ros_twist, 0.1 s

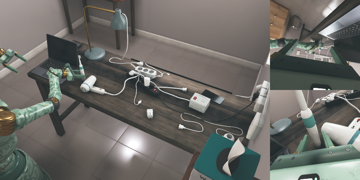R 739 -42 886, 85 -34 -41, -37 -93 0, 46. L 455 239 1006, 38 -66 -65, 87 50 0, 110. Base. Camera -57 -1211 2029, 55 46 -70, 63 -78 -2

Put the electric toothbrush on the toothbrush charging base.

right_twist: {linear: {x: 0.019, y: -0.006, z: -0.003}, angular: {x: 0.00, y: 0.00, z: 0.00}}
right_gripper: {position: 0.046}
left_twist: {linear: {x: 0.000, y: 0.000, z: 0.000}, angular: {x: 0.00, y: 0.00, z: 0.00}}
left_gripper: {position: 0.110}
cmd_vel: {linear: {x: 0.000, y: 0.000}, angular: {z: 0.00}}
